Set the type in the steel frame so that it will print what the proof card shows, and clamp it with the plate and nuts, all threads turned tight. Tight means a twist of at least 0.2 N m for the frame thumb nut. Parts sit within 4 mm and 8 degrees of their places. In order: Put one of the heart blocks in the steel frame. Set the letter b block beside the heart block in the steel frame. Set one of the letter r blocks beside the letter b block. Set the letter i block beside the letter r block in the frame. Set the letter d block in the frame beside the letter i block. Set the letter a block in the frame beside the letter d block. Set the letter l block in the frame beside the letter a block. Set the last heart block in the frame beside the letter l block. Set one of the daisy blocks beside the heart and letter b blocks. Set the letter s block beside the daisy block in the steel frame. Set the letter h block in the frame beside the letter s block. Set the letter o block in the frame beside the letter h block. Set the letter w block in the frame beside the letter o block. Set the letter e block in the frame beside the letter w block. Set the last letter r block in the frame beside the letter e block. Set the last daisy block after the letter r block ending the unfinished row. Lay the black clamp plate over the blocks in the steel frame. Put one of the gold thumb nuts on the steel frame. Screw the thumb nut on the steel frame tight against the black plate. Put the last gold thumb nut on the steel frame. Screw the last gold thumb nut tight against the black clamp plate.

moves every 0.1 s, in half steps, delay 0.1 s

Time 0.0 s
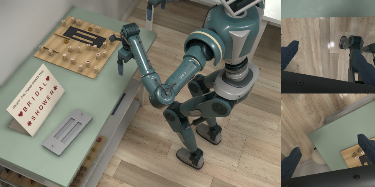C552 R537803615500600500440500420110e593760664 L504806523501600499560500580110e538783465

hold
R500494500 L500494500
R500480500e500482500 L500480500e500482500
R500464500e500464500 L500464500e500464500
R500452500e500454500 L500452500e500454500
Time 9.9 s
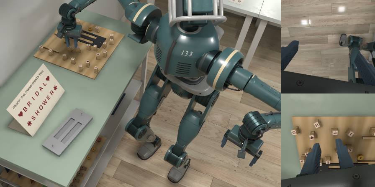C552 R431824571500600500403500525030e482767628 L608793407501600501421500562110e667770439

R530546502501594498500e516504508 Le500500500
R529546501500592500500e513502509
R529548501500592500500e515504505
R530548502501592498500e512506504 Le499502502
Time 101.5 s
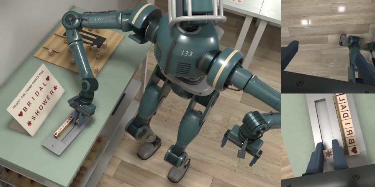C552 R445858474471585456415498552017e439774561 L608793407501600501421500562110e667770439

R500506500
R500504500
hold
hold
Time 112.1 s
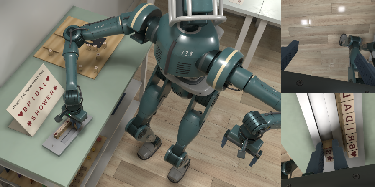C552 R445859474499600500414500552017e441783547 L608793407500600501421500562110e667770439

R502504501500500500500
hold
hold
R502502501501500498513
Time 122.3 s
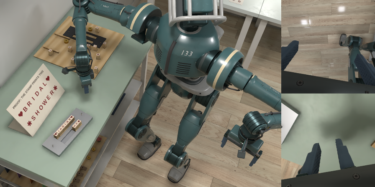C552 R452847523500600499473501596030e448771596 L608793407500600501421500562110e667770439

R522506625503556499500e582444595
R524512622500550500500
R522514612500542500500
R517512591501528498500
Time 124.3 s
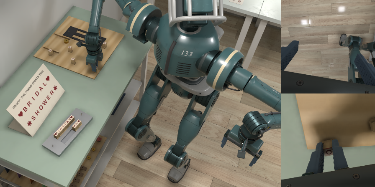C552 R458858564500600500524500597017e471754620 L608793407501600501421500562110e667770439

R496438480500496500500
R491434460502490501500e503506504
R486454426501478503500e461534480
R480478393503464504500
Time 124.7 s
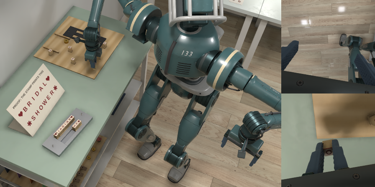C552 R457845558499600501519500598017e475752622 L608793407500600501421500562110e667770439

R474494377504454504500
R474498375504450504500
R474500375503448504500
R475500373503448504500
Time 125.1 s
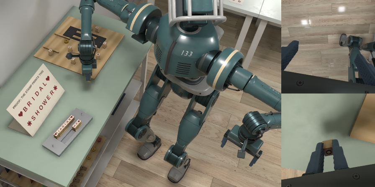C552 R452843532497600503485497599017e455766607 L608793407501600501421500562110e667770439

R474500375504448504500
R475500373505448503500e453538371
R476500374505448503500
R475498373505448503500
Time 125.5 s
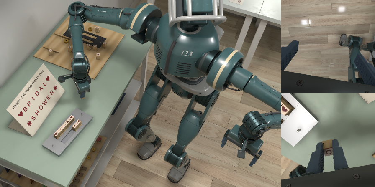C552 R447844505494600505449493586017e442777581 L608793407501600501421500562110e667770439

R475500376505448503500
R474500375505450503500
R476506378505458503500
R479514391503470504500
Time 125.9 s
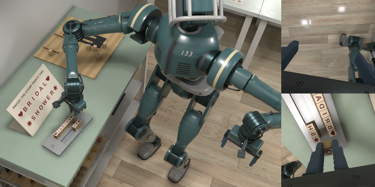C552 R442844478491599507421488561017e440781553 L608793407501600501421500562110e667770439

R487534428501484503500
R495548466499494502500
R499548493
R501536503
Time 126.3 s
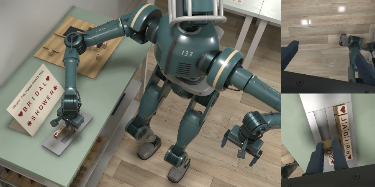C552 R440851465489599507415487551017e443784536 L608793407501600501421500562110e667770439

R501520503
hold
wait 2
R499502502
R500506504
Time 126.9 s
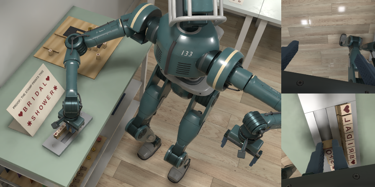C552 R440855465489599507415487552017e444786536 L608793407501600501421500562110e667770439

R502508505
R503510504
R503508499
R504504497
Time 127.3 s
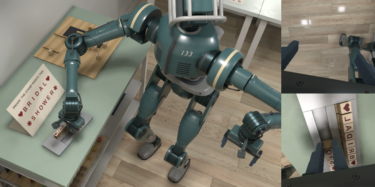C552 R441856466489599507415487552017e444787537 L608793407500600501421500562110e667770439

R503502499497498496500
R499504502493498487500
R499506502490500484500
R498508504491502487500
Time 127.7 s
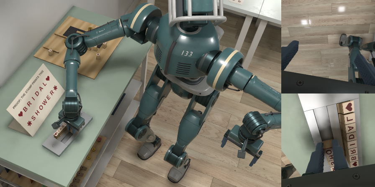C552 R441857466493600504415491551017e444788538 L608793407500600501421500562110e667770439

R500508504494500490500
R501508503
R501508503
hold
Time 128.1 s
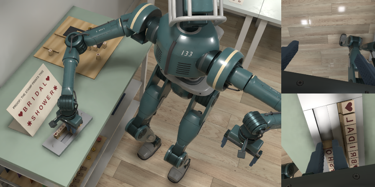C552 R441858466500600499414500552017e443789541 L608793407500600501421500562110e667770439

hold
R500500500500500500500
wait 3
R500500500500500500513
hold
hold
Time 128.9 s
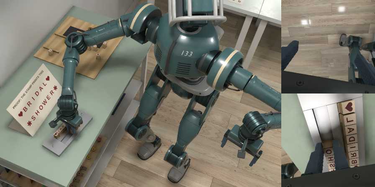C552 R441859466500600499414500552024e443789541 L608793407501600501421500562110e667770439

hold
R500496500
R501478503
R502458510
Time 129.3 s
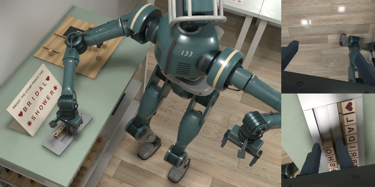C552 R441858467500600500414500552030e443789541 L608793407501600501421500562110e667770439

R503450535
R502454566
R503472600503498499500
R505490619503496499500
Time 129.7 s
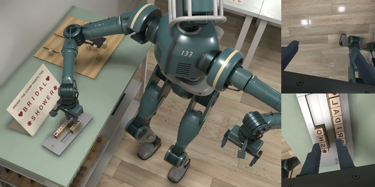C552 R441848477500600499414500551030e441784550 L608793407500600501421500562110e667770439

R508500627501494498500
R507500629500492500500
R508502632501494498500
R507502629501494498500
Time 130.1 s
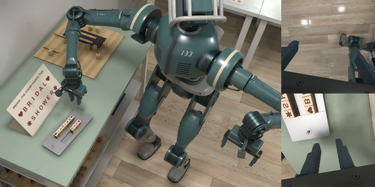C552 R442847504499600499412500547030e441780575 L608793407500600501421500562110e667770439

R507500629501494498500
R507500629501494498500
R507500629501494498500
R507500629500494500500
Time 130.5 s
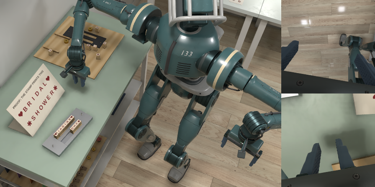C552 R443848532500600500410500543030e451770600 L608793407500600501421500562110e667770439

R506500626500494500500e580436581
R506500626500494500500e585442567
R505502628500494500500e587444558
R505504628500494500500e585446545
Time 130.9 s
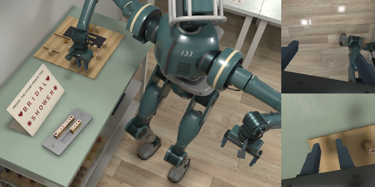C552 R444848559500600499408500539030e468756618 L608793407500600501421500562110e667770439

R504506630500494500500e579452533
R504510625500494500500e571462524
R506512626e563470518
R506512617500496500500e550480512
